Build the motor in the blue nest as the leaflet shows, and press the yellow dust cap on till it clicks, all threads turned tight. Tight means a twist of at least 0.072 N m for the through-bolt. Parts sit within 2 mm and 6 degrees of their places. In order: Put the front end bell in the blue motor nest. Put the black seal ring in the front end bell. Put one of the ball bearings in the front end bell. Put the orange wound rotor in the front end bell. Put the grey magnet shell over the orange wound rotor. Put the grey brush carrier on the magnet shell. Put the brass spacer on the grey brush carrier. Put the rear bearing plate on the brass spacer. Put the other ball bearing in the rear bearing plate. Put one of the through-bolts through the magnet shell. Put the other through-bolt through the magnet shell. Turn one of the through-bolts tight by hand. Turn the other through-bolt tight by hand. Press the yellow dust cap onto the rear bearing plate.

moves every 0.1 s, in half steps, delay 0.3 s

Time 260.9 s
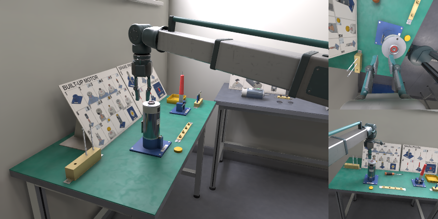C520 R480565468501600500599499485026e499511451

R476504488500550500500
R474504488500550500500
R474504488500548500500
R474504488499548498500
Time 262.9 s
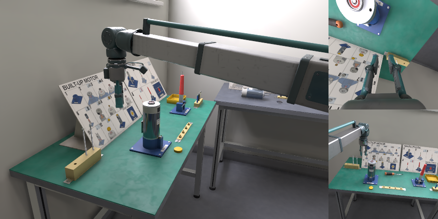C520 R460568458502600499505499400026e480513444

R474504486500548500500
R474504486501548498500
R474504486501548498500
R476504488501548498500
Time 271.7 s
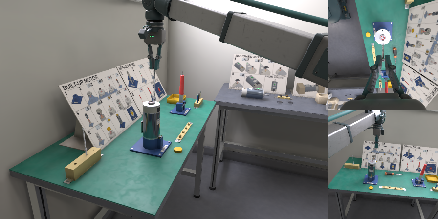C520 R492537479499600501406499535008e509486461

R500514500
R500528500
R500548500
R500562500
R500576500
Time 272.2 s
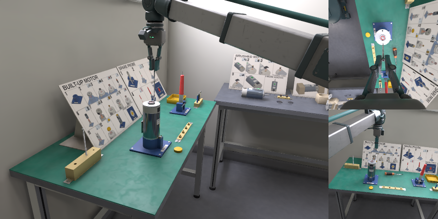C520 R492538479499600501406499535008e509487461

R500586500
R500592500
R500592500
R500578500
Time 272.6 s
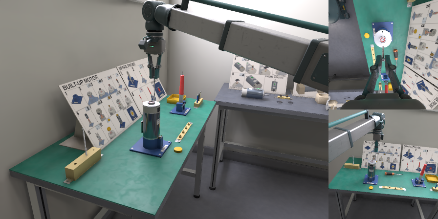C520 R492549479500600500406499535008e510498461

R500564500
R500544500
R500530500
R500520500
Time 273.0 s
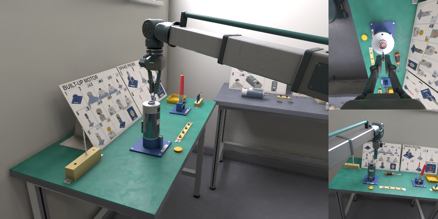C520 R492562479500600500406499535008e510508461

R500516500
hold
hold
hold
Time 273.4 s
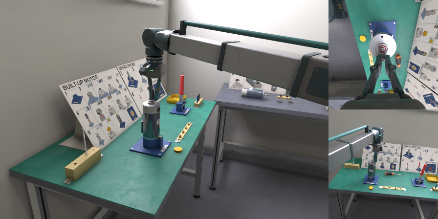C520 R492568479500600501406499535008e510514461

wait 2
R500502500498500501510
R500502500498500501507
hold
R500502500500500500500
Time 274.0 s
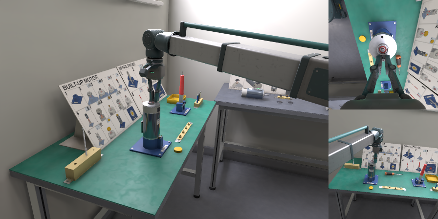C520 R492569479499600500406499535008e510515461

hold
hold
R495492497500500500511
R490476492
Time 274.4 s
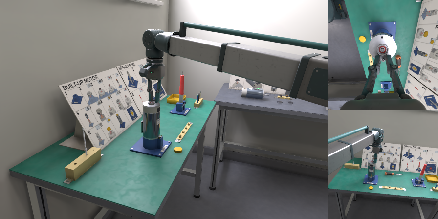C520 R492569479499600500406499535015e510515461

R468468479500498500500
R440470458500494500500
R412480438499490498500
R394490426499490498500
R387496422499488498500
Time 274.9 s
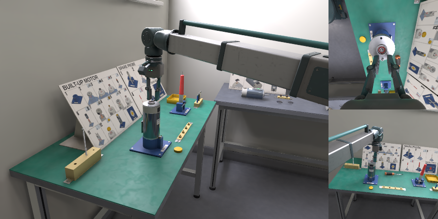C520 R490567477499600500406499535025e508512460

R384498420499488498500
R384500418499488498500
R384500418498488499500
R384500418498490499500
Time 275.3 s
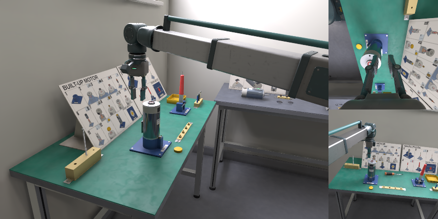C520 R472564465501600500404501529026e489510448

R384500418498490499500
R384502420500488500500
R387508422500488500500
R402522434500490500500
